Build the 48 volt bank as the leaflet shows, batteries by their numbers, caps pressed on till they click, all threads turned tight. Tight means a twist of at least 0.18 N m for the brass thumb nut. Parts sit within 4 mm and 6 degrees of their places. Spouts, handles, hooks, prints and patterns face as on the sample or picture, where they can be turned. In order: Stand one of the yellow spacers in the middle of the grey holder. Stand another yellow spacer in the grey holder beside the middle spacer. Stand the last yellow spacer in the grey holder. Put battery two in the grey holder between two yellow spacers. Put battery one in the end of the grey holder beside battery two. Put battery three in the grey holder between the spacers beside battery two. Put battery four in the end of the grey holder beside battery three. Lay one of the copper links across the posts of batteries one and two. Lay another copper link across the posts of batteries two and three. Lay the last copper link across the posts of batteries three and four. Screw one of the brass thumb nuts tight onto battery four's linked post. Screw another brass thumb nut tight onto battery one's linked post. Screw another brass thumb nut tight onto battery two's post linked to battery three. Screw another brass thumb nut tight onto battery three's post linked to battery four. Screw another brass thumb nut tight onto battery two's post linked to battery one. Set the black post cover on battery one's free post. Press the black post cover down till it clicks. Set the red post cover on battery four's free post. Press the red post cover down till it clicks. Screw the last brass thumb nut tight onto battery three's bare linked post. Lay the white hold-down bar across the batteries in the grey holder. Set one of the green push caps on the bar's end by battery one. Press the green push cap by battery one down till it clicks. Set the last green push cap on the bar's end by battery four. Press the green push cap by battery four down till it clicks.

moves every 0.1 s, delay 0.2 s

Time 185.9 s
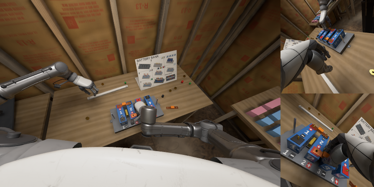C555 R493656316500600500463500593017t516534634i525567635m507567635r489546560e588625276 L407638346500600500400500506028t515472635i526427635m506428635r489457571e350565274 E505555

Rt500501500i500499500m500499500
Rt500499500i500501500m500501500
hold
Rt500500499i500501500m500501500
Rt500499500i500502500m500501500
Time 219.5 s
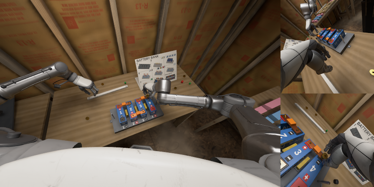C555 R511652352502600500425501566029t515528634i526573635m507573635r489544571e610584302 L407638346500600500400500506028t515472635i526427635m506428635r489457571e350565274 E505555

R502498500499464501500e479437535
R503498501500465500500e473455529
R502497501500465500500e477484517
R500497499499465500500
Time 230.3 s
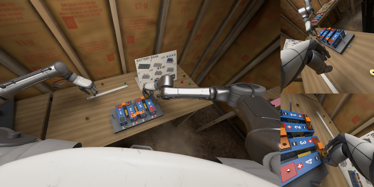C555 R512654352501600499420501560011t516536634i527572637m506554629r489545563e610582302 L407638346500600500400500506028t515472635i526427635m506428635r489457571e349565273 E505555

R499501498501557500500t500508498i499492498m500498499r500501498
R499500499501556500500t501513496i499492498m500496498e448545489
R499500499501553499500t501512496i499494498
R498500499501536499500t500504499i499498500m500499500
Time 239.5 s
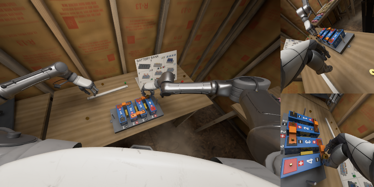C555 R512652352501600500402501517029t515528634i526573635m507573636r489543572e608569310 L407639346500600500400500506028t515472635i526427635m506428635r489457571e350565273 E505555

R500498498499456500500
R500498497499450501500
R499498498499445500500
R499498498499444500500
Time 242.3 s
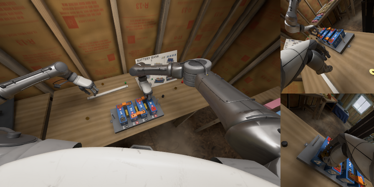C555 R511655352500600500522500402005t517538632i517567634m506551628r489544566e563569325 L408638346500600500400500506028t515472635i526427635m506428635r489457571e351565273 E505555

R505499496500557501500t503532484i505482493m500503502r500501497e549504491
R506500496500557501500t503527488i499485494m500505503r500501497e552501488
R507500495500557501500t501520492i498489496m501507504e554500484
R506501493500557501500t500512496i499493498m501509505r500501498e553499481
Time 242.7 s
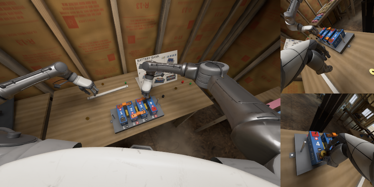C556 R511655352501600501444501417005t517538632i525567635m506550627r489545562e582570321 L408638345500600500400500506028t515472635i526427635m506428635r489457571e351565272 E505555

R505502493500554501500t500510497i500494498e545495483
R504502493500547501500t500509497m500505502r500502499e535491486
R503502492500543501500t501513496i499493498m500501500
R501503491500540501500t502521492i498489497m500496498e525511482
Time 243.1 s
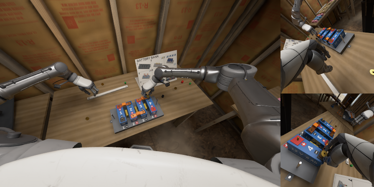C555 R512655353501600500404501471010t516537633i526568635m507558632r489546560e597568316 L407638346500600500400500506028t515472635i526427635m506428635r489457571e350565273 E505555

R500502490500539501500t503530486i497483494m499491495e524536473
R499502490500539501500t504536482i497479492m499489494e519554466
R499502491501544501500t504533483e509568460
R499501493501551501500t504532483i498475491m500495498
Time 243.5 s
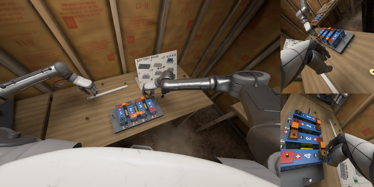C556 R512655353501600499404501528005t517541632i525571635m506553629r489547560e608571309 L407639346500600500400500506028t515472635i526427635m506428635r489457571e350565272 E505555

R498501494501556501500t503529485i498477492m500499500
R496501495501557500500t502524489i497480494m500501502
R495501496501557500500t501518493i496484495m500505503e453553481
R494501498501557499500t500511496i497489497m501507504e444544489
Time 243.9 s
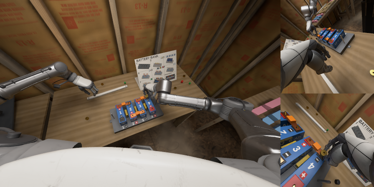C555 R512655353500600499457501590003t517541632i527569635m506549628r489547560e603604291 L407638346500600500400500506028t515472635i526427635m506428635r489457571e349565274 E505555

R493500499501557499500t500507498i499491498m501508504e436537494
R493499499501555499500t500505499i499494499e432530497
R494499499501540499500t500504499i500499500m500499500e447518499
R494499499501521499500t501503499i500502500m499495497
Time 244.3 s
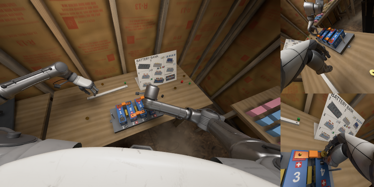C555 R513655352499600499526501597010t516536633i526567635m506557632r489547560e587617287 L407638347500600500400500506028t515472635i526427635m506428635r489457571e349566274 E505555

Ri500502500m499496498
Rt501504499i500502500m500499499
Rt501504499m500500499
Rt501503499i500503500m500501499
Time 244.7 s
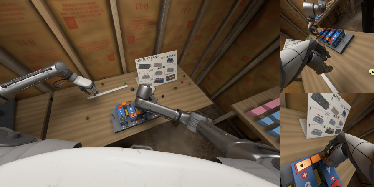C555 R512656352500600500552500585014t516533634i526570636m506555631r489547560e575622286 L407639347500600500400500506028t515472635i526427635m506428635r489457571e350566274 E505555

Rt500498499i500506500m500509501r500499502
R498498501t499496499m501516503r500498506
Rt499496500i500502500m501519504r500497507
R499498500500497500500i500499500m502517504r500498507
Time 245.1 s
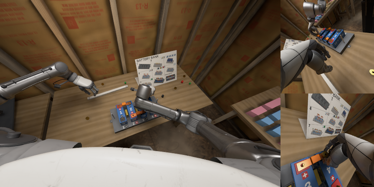C555 R512656352500600500552500585022t515531633i526575636m506563632r489546562e574622286 L407638347500600500400500506028t515472635i526427635m506428635r489457571e350566274 E505555

R500498499500489500500t500499501i500498500m501507502r500499505
R501498498500478500500i500497500m500499501r500500504
R502499498500464500500i500498500m500495500r500500502e543483505
R502499499500453500500
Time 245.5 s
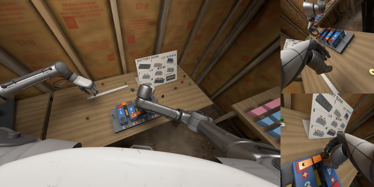C555 R512655352500600500538500593031t515528634i526574636m507577635r489544570e579621286 L407639346500600500400500506028t515472635i526427635m506428635r489457571e351565274 E505555

R502499499500448501500m500498500e555467509
R501499499500448501500
R501498499500448501500e543455515
R501497499500453502500
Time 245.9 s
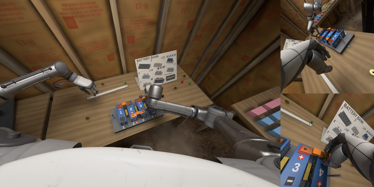C555 R512655352501600500478501598029t515528634i526573636m507573635r489544571e595612289 L407638346500600500400500506028t515472635i526427635m506428635r489457571e350565274 E505555

R501497499500464502500
R501498499500478502500t500502500i500496500m500497500
R501499499500490501500t501504500i500494500m500495500
R501500499t501504500i500494500m500495500
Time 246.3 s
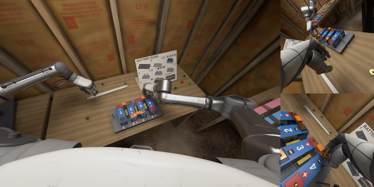C555 R512655352501600500427500569028t515528634i526573636m507573635r489544571e608596295 L407638346500600500400500506028t515472635i526427635m506428635r489457571e350565274 E505555

Rt501504500i500494500m500494500
Rt500499500i500498500m500499500
Rt501510497i499494498m499494497r500500499
Rt502524491i498488495m499488494r500500497
Rt504535485i497482493m499483492
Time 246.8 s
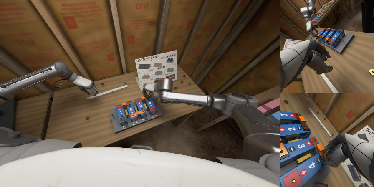C555 R512655352500600500424500565020t515531634i526567636m507568636r489544571e610593296 L407638346500600500400500506028t515472635i526427635m506428635r489457571e350565274 E505555

R501499498500506500500t504534486i497483493r500500497
R501499499500524500500t503533486i497482493m499483492r500500497
R501499499500541500500t503533486r500500497e478541482
R501499499500548500500t503533486i496483493r500500497
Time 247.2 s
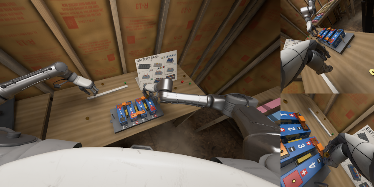C555 R512656352500600500429500570016t516534633i526565635m507567635r489544567e608597294 L407638346500600500400500506028t515472635i526427635m506428635r489457571e350565274 E505555

R500499498500542500500t503532486r500501497
R500499498501524500500t503532486i495482493r500501497
Rt503532486r500501497
Rt503531487i496482493m501486493
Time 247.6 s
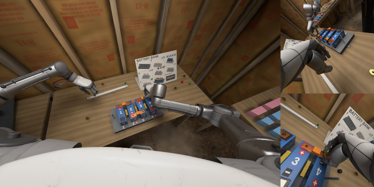C555 R512656352499600499476501597015t516535633i526565635m505566635r489544564e599610289 L407638346500600500400500506028t515472635i526427635m506428635r489457571e350565274 E505555

Rt501523492i497486495m501489496r500501498
Rt501522492m501490496
Rt501522492r499502499
R501499499500501500500t501522492m500489495
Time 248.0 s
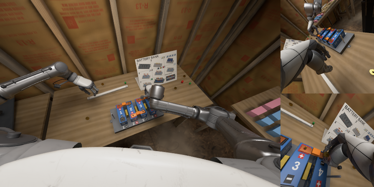C555 R512656352500600500483500598015t516535633i527566636m506566635r489545561e597612288 L407638346500600500400500506028t515472635i526427635m506428635r489457571e350565274 E505555

Rt501522492
Rt501523492
R501499499500508500500t501523492
R501499499500528500500t501522492e470516499
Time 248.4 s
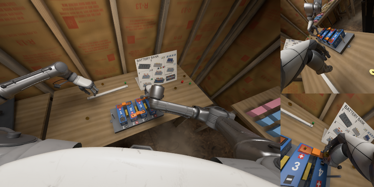C555 R512656352500600500484500599015t516534633i527565636m506566635r488547560e597612288 L407638346500600500400500506028t515472635i526427635m506428635r489457571e350565274 E505555

R500499499500538500500t501524491i496485494
R500499498500526500500t502528489i496483493m500487494
R500499498t502531487i496482493m500485493
Rt502531487
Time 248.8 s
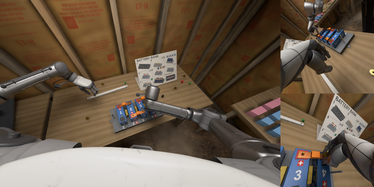C555 R512656352499600500520500598015t516534634i527565635m506566635r488547560e585619286 L407638346500600500400500506028t515472635i526427635m506428635r489457571e350565274 E505555

Rt501523491i496486494m500489495
Rt500522492i496486495m500490496
Rt500522492
Rt500522492
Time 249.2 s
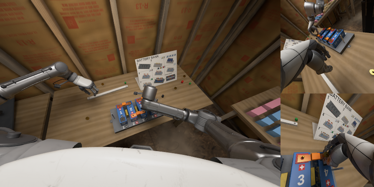C555 R512656352499600500523500597015t516535633i527565635m506566635r488547560e585619286 L407638346500600500400500506028t515472635i526427635m506428635r489457571e350565274 E505555

Rt500522492
Rt500514496i498491497m500493497
Rt500502500i500498500m500499500
Rt500499500i500501500m500501500
hold
Ri499501500m500501500
Rt500499500i499501500m500501500
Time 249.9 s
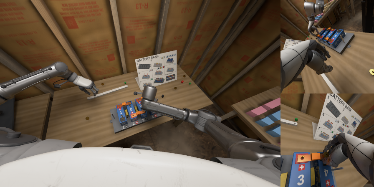C555 R512656352500600500523500597019t516533634i527567636m506568635r488547560e585619287 L407638346500600500400500506028t515472635i526427635m506428635r489457571e350565274 E505555

Rt499496500i500504500m500504500
Rt499495500i499506499m501505500r500498504
Rt499497500m501505500r501497507
Ri499502500m501502500r501498508
R501499499500497500500r501499507
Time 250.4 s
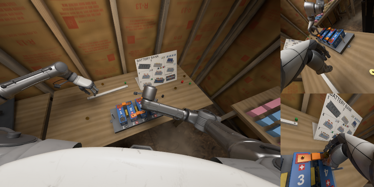C555 R512656352500600500523500597026t515529634i526571636m506571635r488547561e585619286 L407638346500600500400500506028t515472635i526427635m506428635r489457571e350565274 E505555

R501499499500490500500i500499500m500499500
R501499499500478500500r500499503e524485506
R501499499500462500500
R502499499500450500500
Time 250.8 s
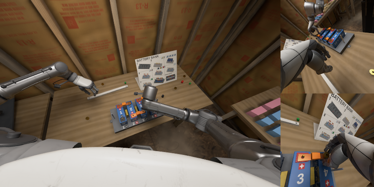C555 R512656352500600500517500599029t515528634i525573636m507573635r490544570e587618287 L407638346500600500400500506028t515472635i526427635m506428635r489457571e350565274 E505555

R502499499500444501500e546453517
R502498499500449501500
R502497500500463502500
R501497499499477502500t500502500i500498500m500497500
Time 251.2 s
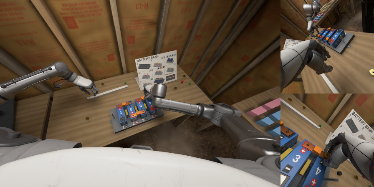C555 R511656352501600500445500584029t515528634i526573635m507573635r489543571e606599294 L407638346500600500400500506028t515472635i526427635m506428635r489457571e350565274 E505555

R501499498499489501500t501504500i500496500m500495500
Ri500496500m500495500
R501500499t501504500i500495500m500495500
Rt500498500i500495500m500499500
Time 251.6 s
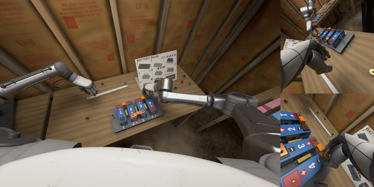C555 R512655352500600500424500565025t515530634i526571635m507570635r489543571e610592297 L407638346500600500400500506028t515472635i526427635m506428635r489457571e350565273 E505555

Ri500495500
Rt500504500i500499500m500497499
Rt502518495i499493497m500490496r500501498
R501500498500507500500t502524493i498490496m499488495r500500497
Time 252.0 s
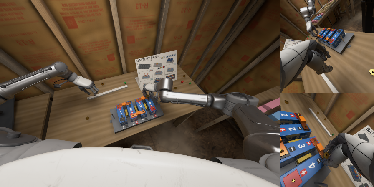C555 R512655352500600500424500565022t515530634i526566636m507568636r489543571e610592297 L407638346500600500400500506028t515472635i526427635m506428635r489457571e350565274 E505555

R501500498500523500500t502524492i498489496r500500497
R501499498500538500500t502526490i498488495m499487494r500500497e480539482
R501499499501544500500t503529489i498486495m500485493r500500497
R501499499501546500500t503532487i497484494m500483492r500500497
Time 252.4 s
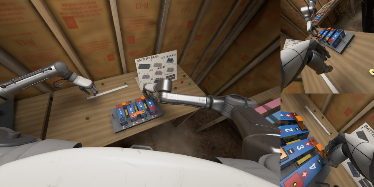C555 R512656352500600499439500579017t516533634i526566635m506566635r489543568e606601292 L407638346500600500400500506028t515472635i526427635m506428635r489457571e350565273 E505555

R500499499501546500500t503533486i497484494r500500497e457534491
R500499499500539499500t503533486r500501497
R501499498500522499500t503533486r500501497
Rt503533486m498482491r500501497
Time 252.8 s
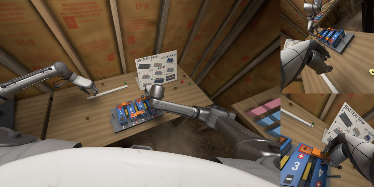C555 R512656352499600500498500600016t516534634i526564635m507567635r489544564e591615287 L407638346500600500400500506028t515472635i526427635m506428635r489457571e350565274 E505555

Rt503531487i497486495
Rt503531487r500501498
Rt503532486i497485494r499502499
Rt503532486
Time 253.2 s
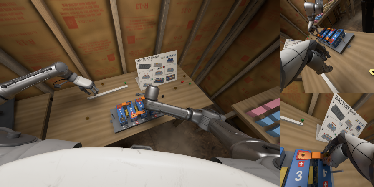C555 R512656352500600500510500599016t516534634i526564635m506567635r489545561e589617287 L407639346500600500400500506028t515472635i526427635m506428635r489457571e350565274 E505555

Rt503532486
R502499499500501500500t502532486
Rt502532486
Rt502532486
R501499499500508500500t502532486
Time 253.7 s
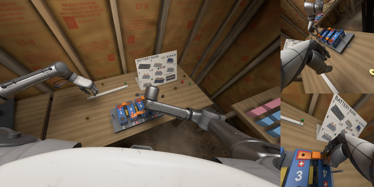C555 R512656352500600500510500599015t516534633i526564635m505567635r488547560e589617287 L407639346500600500400500506028t515472635i526427635m506428635r489457571e350565274 E505555

R502499499500529500500t502532486
R501499499500538500500t502531487i497486494e454516499
R500499498500526499500t502531487
Rt502532486i497485494
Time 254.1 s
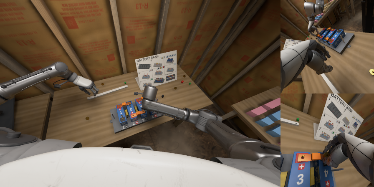C555 R512656352499600500535500594015t516534633i526564635m505567635r488547560e578621286 L407638346500600500400500506028t515472635i526427635m506428635r489457571e350565274 E505555

Rt502532486
Rt501532486
Rt501532486
Rt501532486
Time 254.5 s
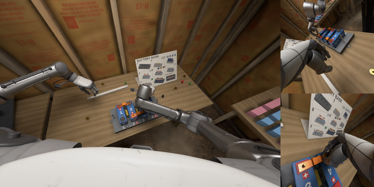C555 R512656352500600500549500587015t516534633i526564635m505567635r488547560e576622286 L408639346500600500400500506028t515472635i526427635m506428635r489457571e351565273 E505555

Rt501532486
Rt501532486m500481491
Rt500520493i498491497m500488495
Rt500503499i500498499m500498499
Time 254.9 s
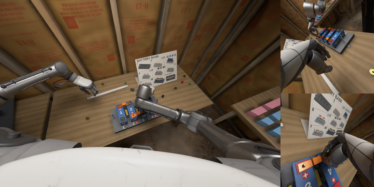C555 R512656352500600500549500587016t516534633i526564635m505567635r488547560e575622286 L407639346500600500400500506028t515472635i526427635m506428635r489457571e350565273 E505555

Rt500499500i500501500m500501500
hold
Ri499500500
Rt500499500i500501500m500500499
Rt499497500i500503500m500504500
Rt499496500i500506500m500505500r500498504
Ri499505500m501504500r500499505
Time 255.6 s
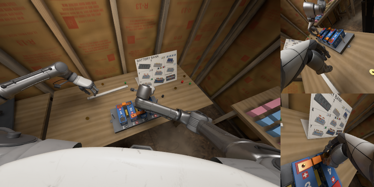C555 R512656352500600500549500587020t516532634i526567635m505569636r488547560e575622286 L407639346500600500400500506028t515472635i526427635m506428635r489457571e350565274 E505555

Rt500499500m501501500r500499506
R501499499500497500500r501499506
R501499499500490500500r501499505
R501499499500478501500r501499504
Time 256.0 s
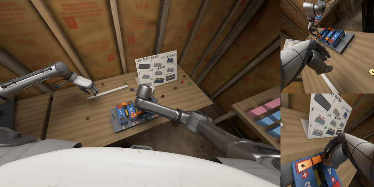C555 R512656352500600500549500587029t515528634i526572635m506573635r489545565e575622286 L407638346500600500400500506028t515472635i526427635m506428635r489457571e350565274 E505555

R501499499500464501500r500499502e542482505
R502499499500455501500
R502499499500451501500e552467509
R501499498500450501500
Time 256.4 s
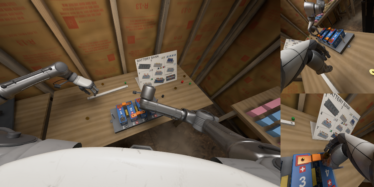C555 R512656352500600500521500598029t515528634i526573635m506573635r490544571e585618287 L407639346500600500400500506028t515472635i526427635m506428635r489457571e351565274 E505555

R500498499500449501500
R500497499500454501500
R501496500500465502500e520460519
R501497499500478502500t500501501i500498501m500497500e511470515
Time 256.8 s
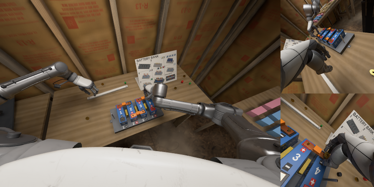C555 R512656352501600500452501587029t515528634i526573635m506573635r489543571e604604292 L407638346500600500400500506028t515472635i526427635m506428635r489457571e350565274 E505555

R501498499500490501500t501503501i500496501m500495500
R501500498499497501500t501504500i500495500m500495500
Rt501506500i500493499m500495500
Rt500501500i500493500m500495500
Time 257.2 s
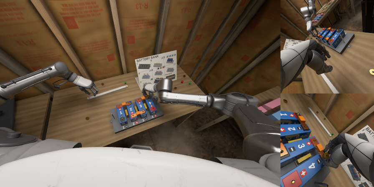C555 R512656352501600501424500565026t515529634i526571636m506570636r489543571e610592297 L407639346500600500400500506028t515472635i526427635m506428635r489457571e350565273 E505555

Ri500494500m500500499
Rt501511497i499496498m500494497
Rt503526491i498491495m500488494r500500497
R501499499500506500500t504532488i497488495m500485494
